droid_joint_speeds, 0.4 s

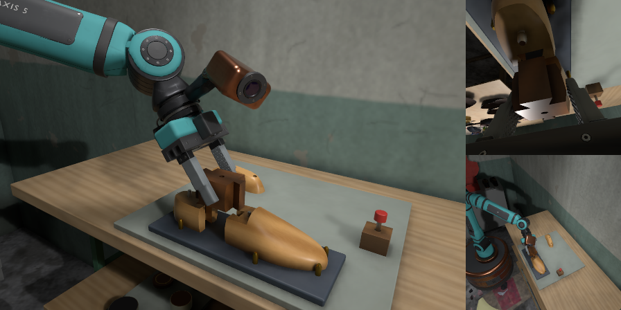R joints 5 -2 109 -31 49 57, 712 -142 941, 41 -43 -81, 72 69 0, 58. Base. Camera 616 -585 1156, 23 92 -33, 97 -23 3

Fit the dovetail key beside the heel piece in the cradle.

[0.00, 0.00, 0.04, -0.01, -0.05, 0.00, 0.57, 0.000, 0.000, 0.000]
